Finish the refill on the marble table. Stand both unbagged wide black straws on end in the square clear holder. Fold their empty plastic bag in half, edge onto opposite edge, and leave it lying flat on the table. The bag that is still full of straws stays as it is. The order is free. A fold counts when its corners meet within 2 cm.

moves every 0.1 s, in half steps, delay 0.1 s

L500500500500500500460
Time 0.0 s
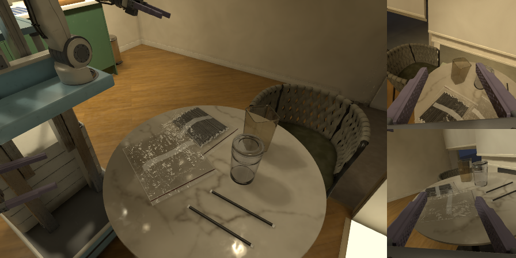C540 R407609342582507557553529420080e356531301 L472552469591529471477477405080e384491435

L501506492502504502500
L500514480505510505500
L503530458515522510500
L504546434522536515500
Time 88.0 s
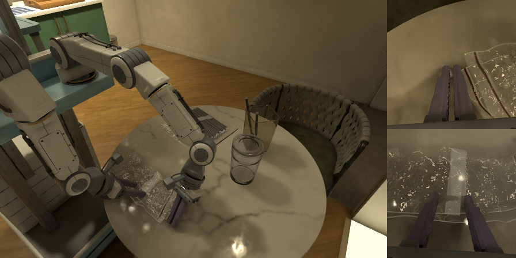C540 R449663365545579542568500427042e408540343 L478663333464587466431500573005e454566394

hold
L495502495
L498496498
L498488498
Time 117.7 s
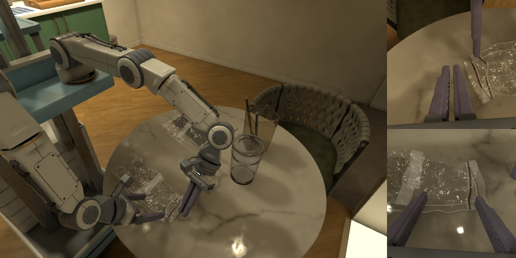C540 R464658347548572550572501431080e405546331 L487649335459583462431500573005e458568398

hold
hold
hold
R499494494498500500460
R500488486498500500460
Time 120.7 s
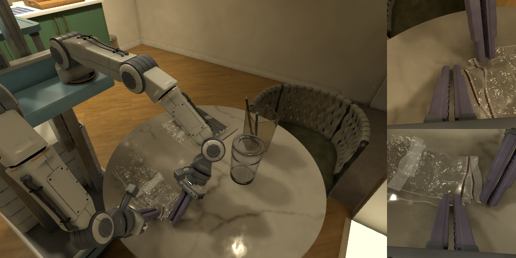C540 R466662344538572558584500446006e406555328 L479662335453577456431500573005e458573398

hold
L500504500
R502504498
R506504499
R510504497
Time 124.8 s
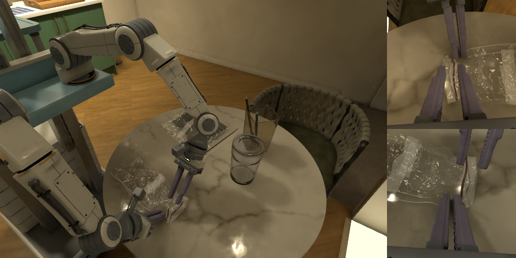C540 R470662342538572558584500446006e407559328 L480652346464579450418500558019e458549405

L503532508
L507530509500494500500
L507528511
L509526509
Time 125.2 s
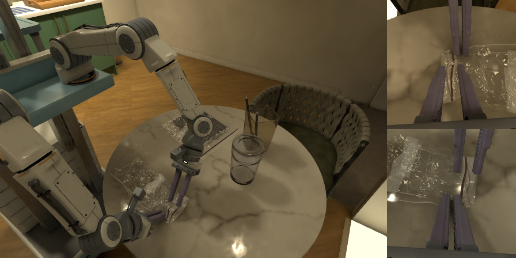C540 R470662342538572558584500446006e407559328 L480657348468579447414500551019e459552406

L509522509
L507518509
L505514507
hold
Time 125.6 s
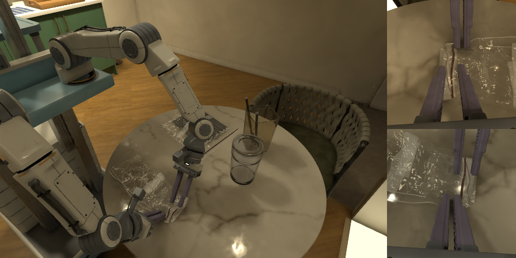C540 R470662342538572558584500446006e407559328 L481660349468578447414500551019e460554406

hold
hold
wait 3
L500496500
L500490500
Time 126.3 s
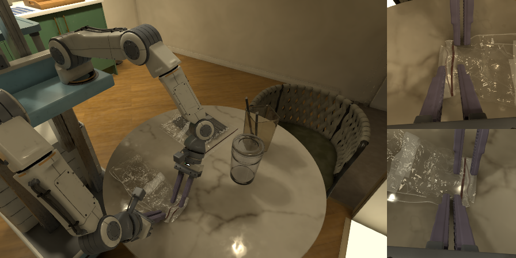C540 R470662342538572558584500446006e407559328 L482661349468579447414500551019e461555406

L500480500
L498470500
R500502500 L498460500
R500500500 L496452502
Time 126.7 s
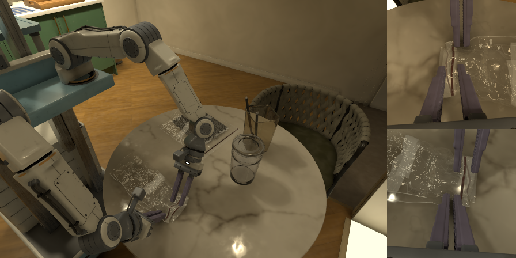C540 R470662342538572558584500446006e407559328 L481658349468579447414500551019e460551407

R500494500 L491444507
R500488500 L486438514502502500500
R498474498 L474442529502508498500
R497462496498500502500 L462448544502512498500
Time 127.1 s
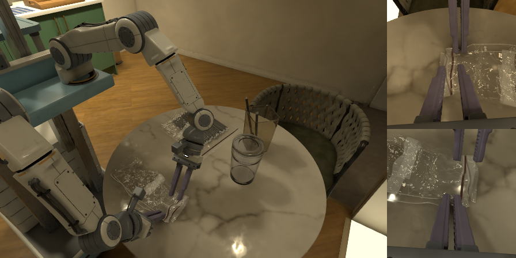C540 R470662342538572558584500446006e407557328 L480649351468579447414500551019e458543408

R495450495 L449458556502518498500
R495446495496500503500 L442466564504520498500
R495450495 L447474558504518498500
R497458496496500502500 L458482547504514498500
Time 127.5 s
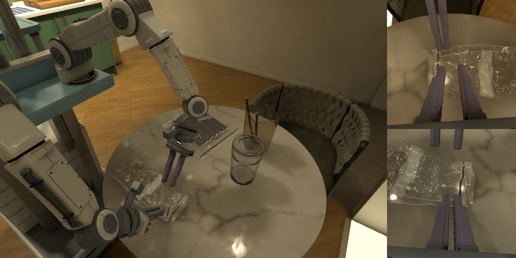C540 R470654341537573557584500446006e405550329 L473643359465580451419500559019e454533412

R496472498 L474488529
hold
hold
L498500502
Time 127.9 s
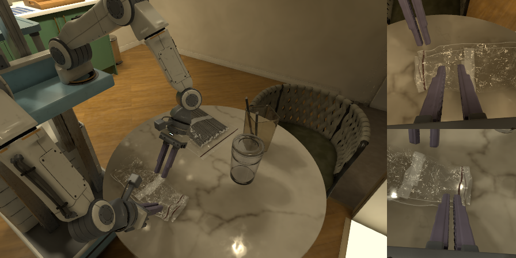C540 R469650341537574556584500446006e405547330 L469641364463581454422500562019e453530413

hold
hold
R489498509500502502500 L496500503500502500500
R476496519498504502500 L491500509
R453492539498508502500 L484500516500504500500
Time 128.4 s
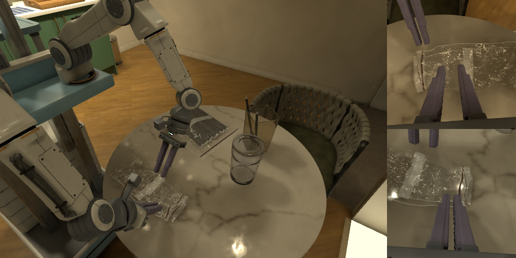C540 R468650342537575556583500445006e404545330 L468641364463581454422500563019e453530413

R433488554496510503500 L477502523
R415486566496512503500 L470502531498504500500
R409484572493514505500 L463502538498506502500
R407488573493514505500 L459502541498508502500
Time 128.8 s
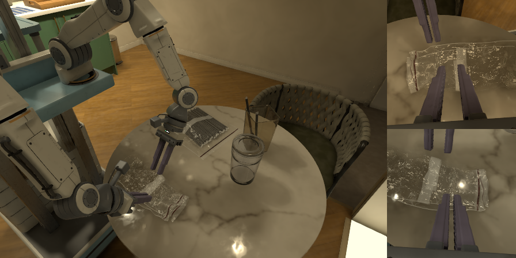C540 R455647352539577551579500439006e401534335 L463641369462580455424500565019e453528415

R406494575493514505500 L457502541
R408502580495514505500 L457500541500508502500
R410508582495514507500 L457500541
R413512586495514507500 L457502543500508502500
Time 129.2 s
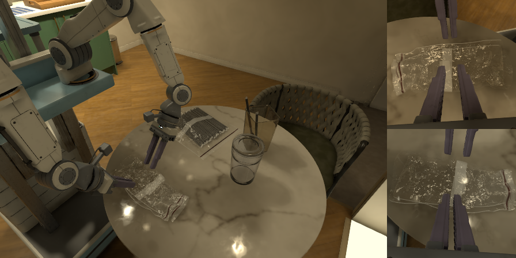C540 R443647363541579546575500434006e399526342 L457642375459580456426500567019e452526417

R415516584495514505500 L457502543
R424520579495514505500 L457502543498508502500
R436528567496512503500 L457502543
R456538551496508503500 L459502541498508502500
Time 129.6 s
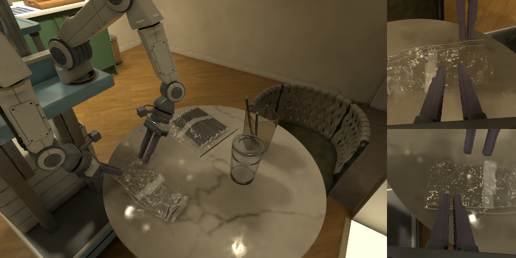C540 R431650376542581541570500429006e401525350 L451642381457579456428500570019e451524420

R474546535 L459504539
R489546523 L461506536500506500500
R496544514 L466510532500506500500
R503536510 L473514527
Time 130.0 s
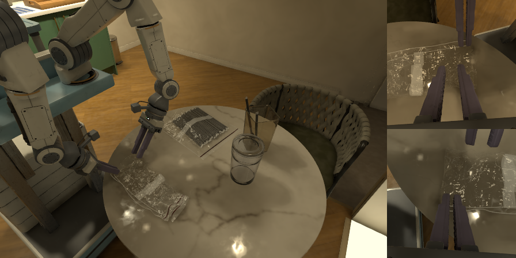C540 R428658381541582539569500427006e407531354 L444643388456579457431500572019e451523422

R505532509 L477518521
R505526507 L482520516
R505522505 L487520510
R504516502 L491516507
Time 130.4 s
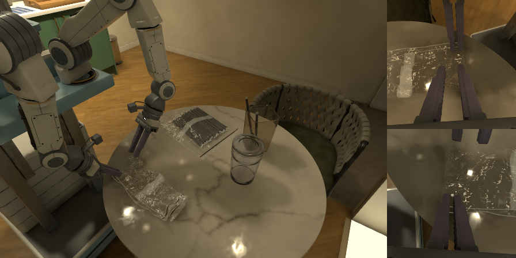C540 R428661381542582539569500427006e410536355 L442646390455579458431500573019e453524423

R502510502 L493512505
R500506500
hold
L500502500
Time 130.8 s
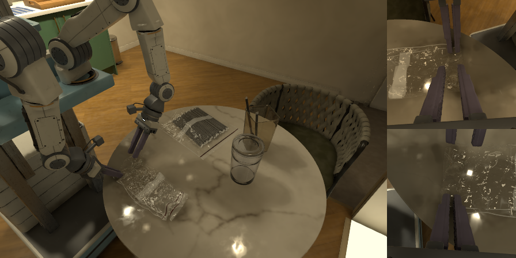C540 R429663382542582539569500427006e410537355 L441647391455579458431500573019e454525423

hold
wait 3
L500506500
L500514500
L500524502
